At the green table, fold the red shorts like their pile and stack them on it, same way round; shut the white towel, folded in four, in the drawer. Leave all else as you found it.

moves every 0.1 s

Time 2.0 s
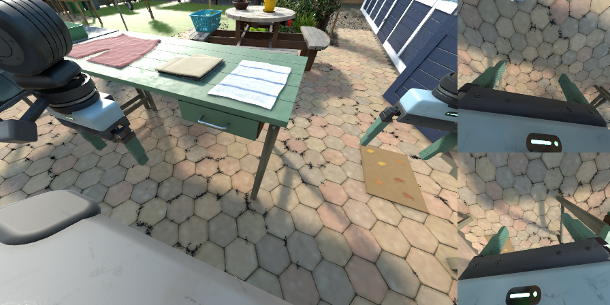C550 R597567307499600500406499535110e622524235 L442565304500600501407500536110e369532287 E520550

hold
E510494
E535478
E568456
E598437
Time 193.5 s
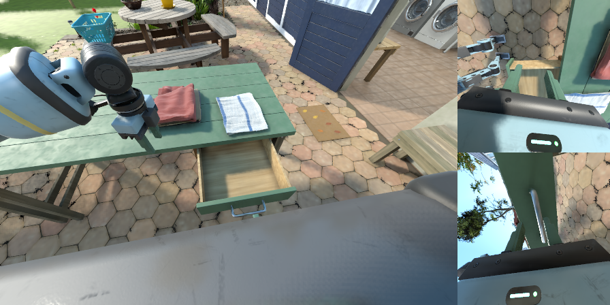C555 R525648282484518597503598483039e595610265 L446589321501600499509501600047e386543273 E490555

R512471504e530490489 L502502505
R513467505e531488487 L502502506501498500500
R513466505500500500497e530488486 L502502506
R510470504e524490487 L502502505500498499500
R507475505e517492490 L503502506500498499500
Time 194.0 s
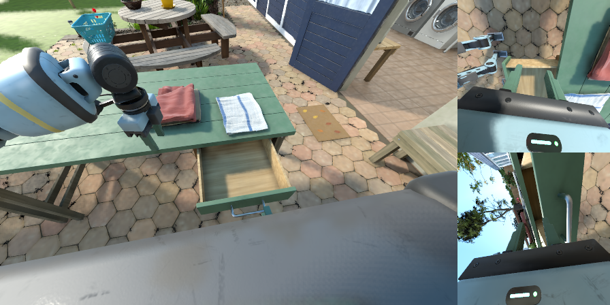C555 R532632284484518597503598482036e611604259 L447590324502600500506500600047e387544275 E490555

R501481509498500500500e510493498 L503502507500498500500
R497486514495500499500e504494507 L503502507500498500500
R494489523494500499500e500494514 L502502507500498499500
R492492530494500499503e499493517 L502502507500498499500
R491492535494500498500e497491520 L503502507500498500500
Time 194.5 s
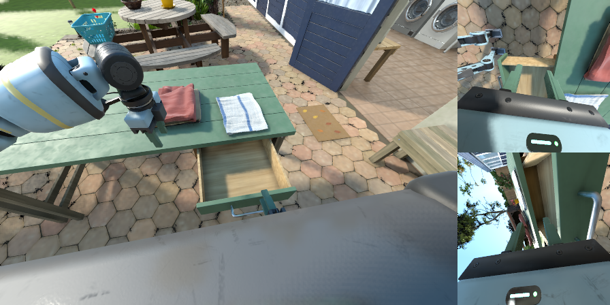C555 R530625296484528595505596472039e613600263 L449591328502600500502500600047e390545277 E490555

R491492537493500498500e496490522 L503502507500498500500
R490492536492500499500e495490522 L503503507500497499500
R490491533492500499500e494490521 L503503508500497499503
R490491530489499498500e494488522 L503502508500498500500
R491492528485499497503 L503503507500498500500
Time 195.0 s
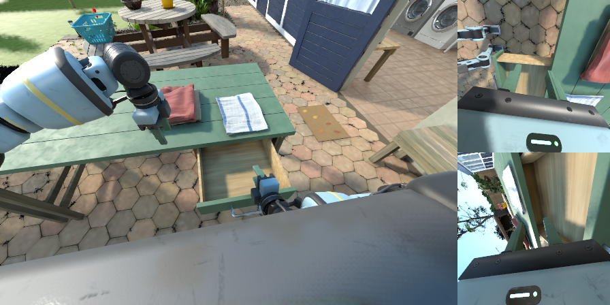C555 R524620315485545588508589456039e610595275 L451593333503600500497500600050e393545279 E490555

R490492526483499497500 L503503508501497499500
R489491525483499498500 L503503508501497499500
R489491524483499498500 L503502508500497500500
R488491523483499497500 L503502508500497500500
R488492523484499497500 L503503508500498499500
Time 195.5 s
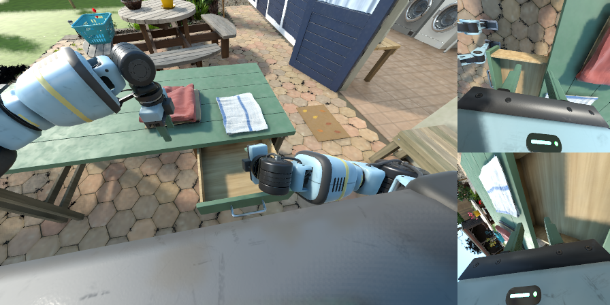C555 R518615329486571569512570430042e604588288 L452594337504600500492500600050e396546281 E490555

R487491522484499498503 L503503508500498499500
R486490521484499498500 L504502508500498500500
R486490519485499498500 L503502508500497500500
R487490519485499498500 L503502507501497499500
R486490519486500497500 L503502507501498499500
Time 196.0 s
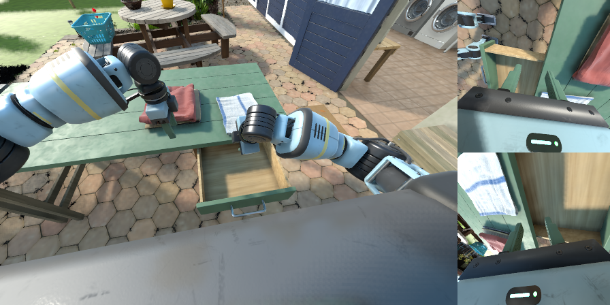C555 R511609340487589545516546413045e592581299 L454595341505600501487500599050e399547283 E490555

R486490517487500497500 L502502507500498500500
R486490516487499498503 L503503507500498500500
R487490516487499498500 L503503507500498499500
R487490515488500499500 L503502507500498499500
R487490514489500499500 L502502507500498500500
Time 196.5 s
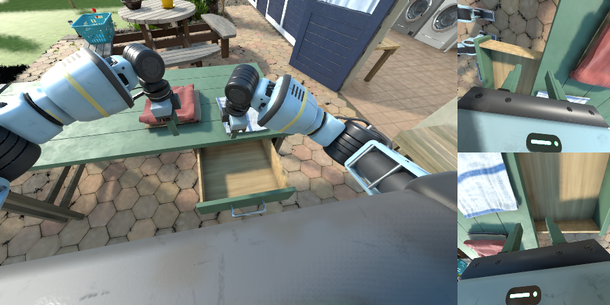C555 R503603349490597521518522404048e578574306 L456597345506600501483500599050e403548285 E490555

R488490513489499498500 L502502506500498500500
R488491512490499498500 L502502506
R488491512490500499503 L502502506501498500500
R489491511491500499500 L503502505
R490492509492500499500 L502501504500499499500
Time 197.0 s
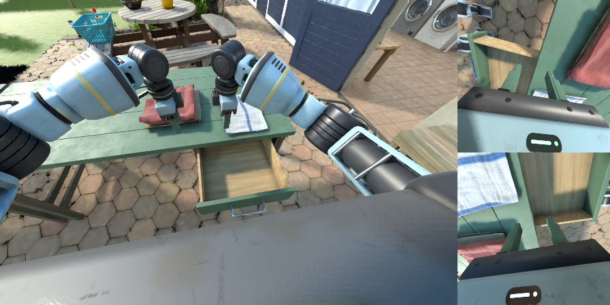C555 R496598355492600501520503402051e563565311 L457598348506600502480500598050e406548286 E490555

R495495505 L501501503
R498498502499500499500
hold
hold
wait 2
B501499500
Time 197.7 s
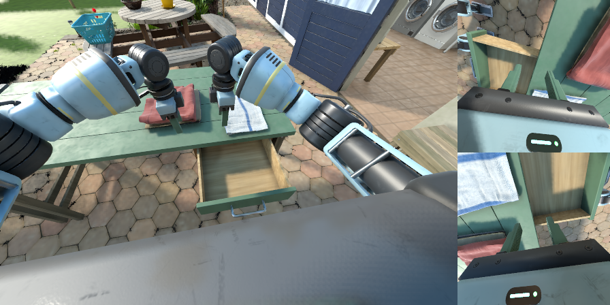C555 R495597356493600498520500402051e559563311 L457598349507600501480500598050e406548286 E490555

B504495500
B510489500
B515483500
L502501502 B520478500
B524474500
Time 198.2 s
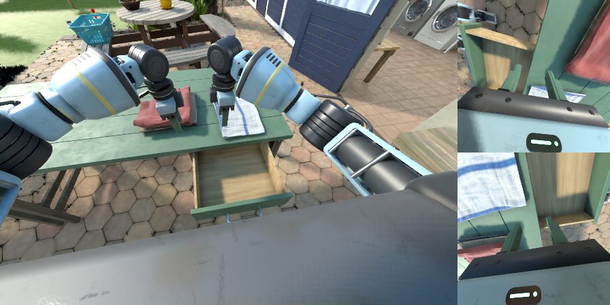C555 R496597356494600499520500402051e559563311 L457598349507600502480500598050e407548286 E490555

B527471500
B529468500
B531466500
B532465500
B532465500
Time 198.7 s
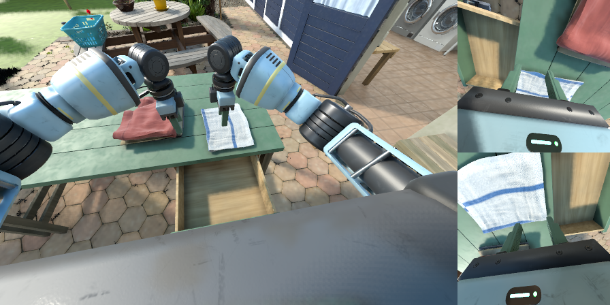C555 R495597356493600499520500402051e559563311 L457598349507600501480500598050e406548286 E490555

B531466499
B530467499
B527470500
B524474500
B520479500
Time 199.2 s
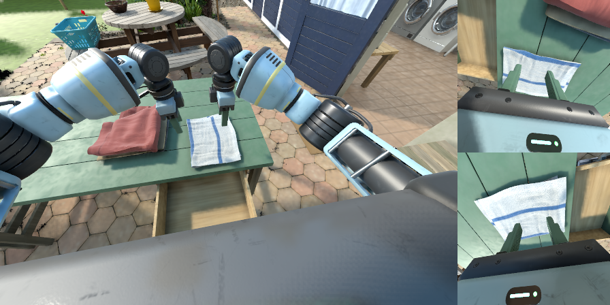C555 R495598356493600498520500402051e558563311 L457598348507600501480500598050e406548286 E490555

B516483500
B511488500
B506493500
hold
hold
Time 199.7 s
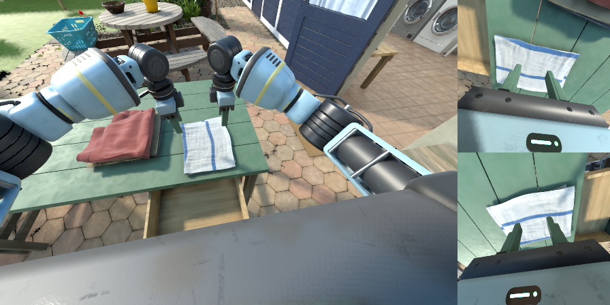C555 R495597356493600498520500402051e558563311 L457598348507600501480500598050e406548286 E490555

hold
hold
hold
hold
hold
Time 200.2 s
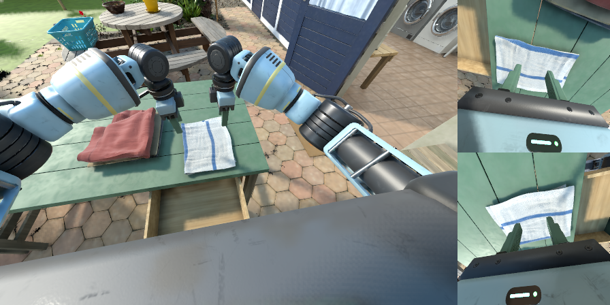C555 R495597356493600498520500402051e559563311 L457598349507600501480500598050e406548286 E490555

R500506502 L500506501
R500514505 L500513503
R500519506 L500518504
R500520507 L500519505
R500521507 L501521505
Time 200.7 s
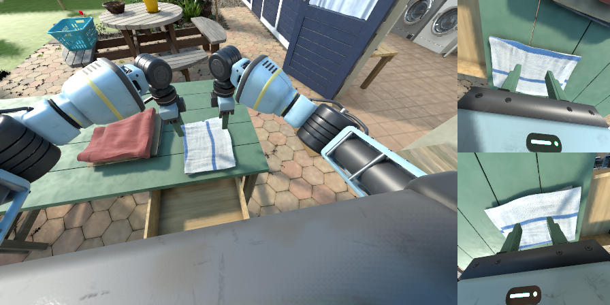C555 R496605358493600498520500402051e558565311 L457605350507600501480500598050e408552286 E490555

R500520507 L501520505
R500518507 L500518504
R500516506 L499515503
R500509503 L500508502
hold
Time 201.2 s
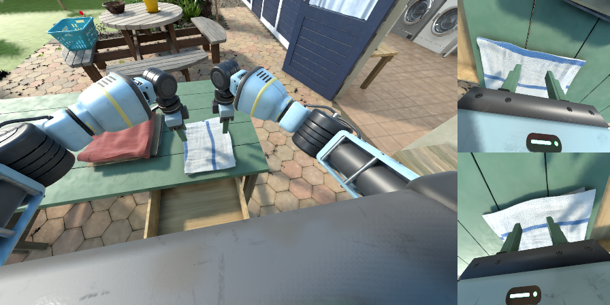C555 R496614361493600498520500402051e555567309 L457614352507600501480500598050e411556287 E490555

hold
hold
R500506500500499500500 L501507500500499500500
R499513500 L501514500
R498518499500499501500 L501518500
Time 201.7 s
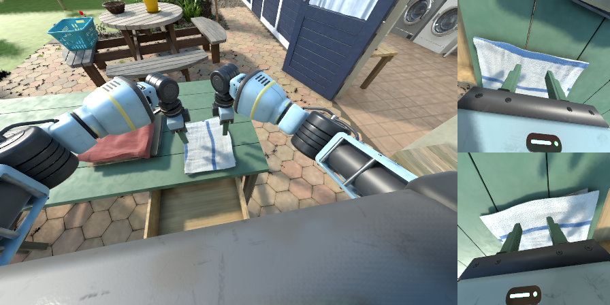C555 R495617361493600498521500402051e555569309 L458618352507600501479500598050e411558287 E490555

R498519499 L501519501500499499500
R499521499500499501500 L502520501
R499520500 L502520500
R499517500 L502517500501499500500e502505499
R499515499 L502515500
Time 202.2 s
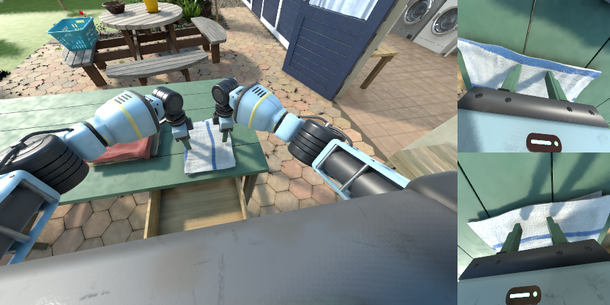C555 R494628361492600498522500402051e554573307 L459628352508600502478500597050e413563286 E490555

R499508500 L501508500
L500503500
R500500500500499501500
hold
hold
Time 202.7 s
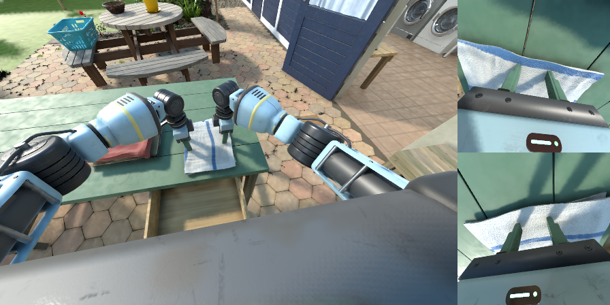C555 R494629361491600498523500403051e554574307 L459629352508600502477500597050e414563286 E490555

hold
R500501500 L500501500
R500503500 L500503500
R500504500 L500504500
R500504500 L500504500
R500504500 L500504500
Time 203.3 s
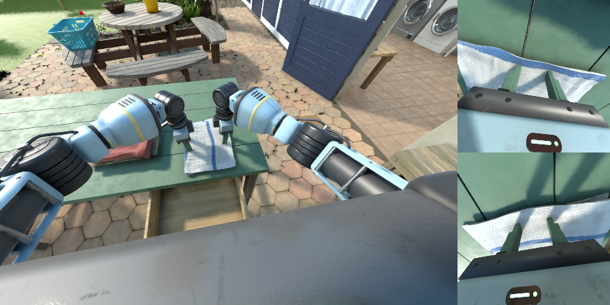C555 R494631361491600498523500403051e553574307 L459631353508600502477500597050e414564286 E490555

R500504500 L500504500
R500504500 L500504500
R500504500 L500504500
L500504500
hold
R500504500 L500504500
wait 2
R500504500500500500496 L500504500500500499497
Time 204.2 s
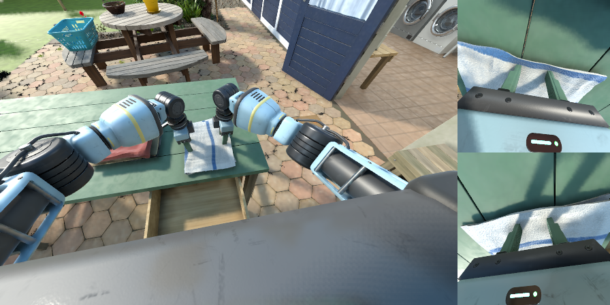C555 R494632361491600498523501403051e553575307 L459631353508600502477499597050e415564286 E490555

hold
R500504500499501500497 L500504499499500500500
hold
R500504501500500500497 L500505500500500500495
L500504500
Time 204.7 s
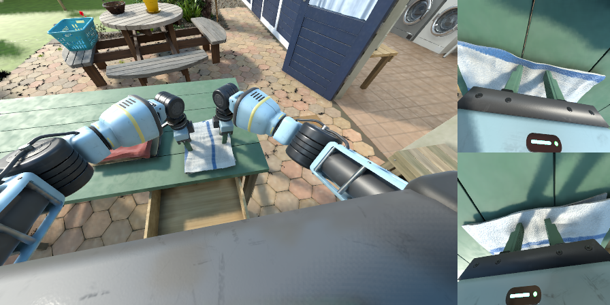C555 R494632361491600498523500403042e553575307 L459632353508600503477499597042e414565286 E490555

R501503500500500500496 L499504500499500500496
hold
R500504501500500499495 L500504500500500500495
L500504499500500500500
R500504500500500500495 L499504499499500500494
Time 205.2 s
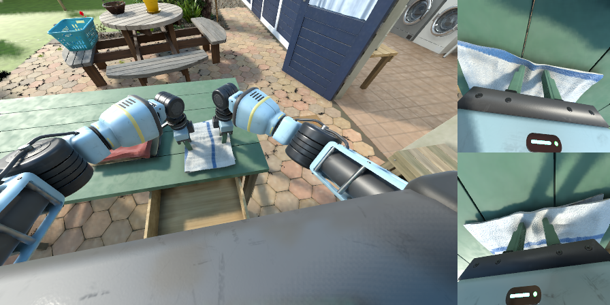C555 R494632361492600498523500403035e552575307 L459631353508600503477499597035e414565286 E490555

hold
R501504500500500500495 L500505500500500500495
hold
R501505501500500500495 L499504499499500500495
hold
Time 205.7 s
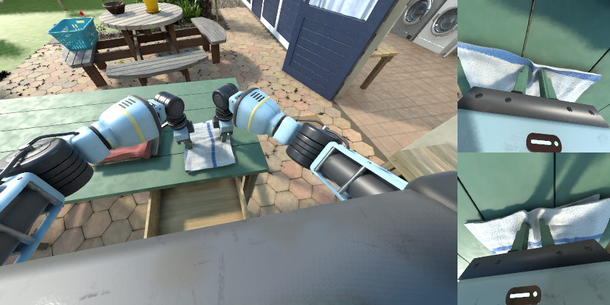C555 R494632361491600498523500403023e553575307 L459631353509600502477500597023e414565286 E490555

R501504500500501500494 L500505500500500500494
hold
R500504501499500500495 L499504500499500500495
hold
R501505500500500500495 L500505500500500500495
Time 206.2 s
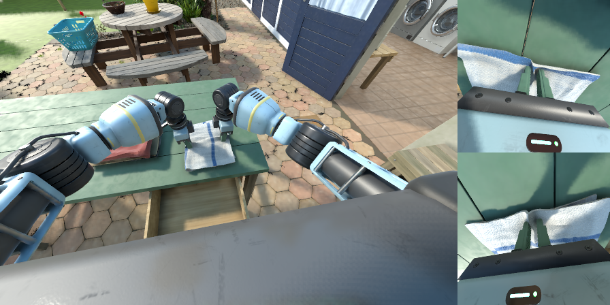C555 R494632361491600498523500403014e553575307 L459631353509600502477500597014e415565286 E490555

R501504500
R501504500500500499497 L499504499499500501497
hold
L499505500500500500495
R501505500 L499505500500500500495
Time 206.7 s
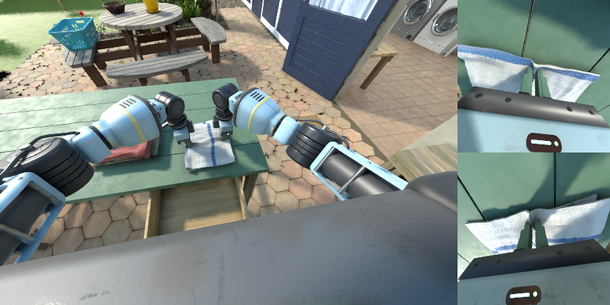C555 R494632361491600499523501403008e553575307 L459632353508600503477499597008e415565286 E490555

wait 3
R501504500
hold
L499504499
R501505500
L499505500
hold
